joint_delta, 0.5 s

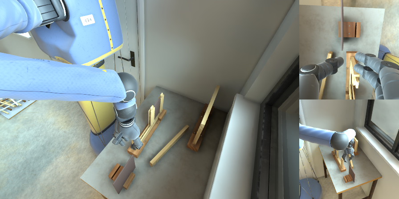R joints 107 48 -126 118 -66 2 -29, 632 -300 258, -5 0 -100, -99 -11 5, 24, tips 0 -24 177, 15 23 178, -15 22 178. Torso joints 924. Base. Camera 922 -527 929, -42 55 -72, 79 62 2

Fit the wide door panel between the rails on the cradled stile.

R460573503410494488349501t500500500i500500500m500501500 B500500500
